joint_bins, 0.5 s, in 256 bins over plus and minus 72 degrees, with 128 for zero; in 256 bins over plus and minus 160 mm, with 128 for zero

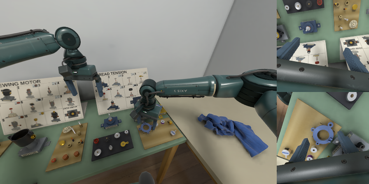R joints 100 16 -104 98 -82 79 -77, 423 -14 47, 0 -1 -100, 40 91 -1, 72. L joints 118 52 -99 101 110 -100 49, 439 252 213, 0 0 -100, 0 100 0, 110. Torso joints 291. Base. Camera 118 6 439, 84 6 -55, 7 -100 0

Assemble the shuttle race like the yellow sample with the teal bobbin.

126 128 127 127 126 126 127 148 128 128 128 128 128 128 128 255 128 128 128 128
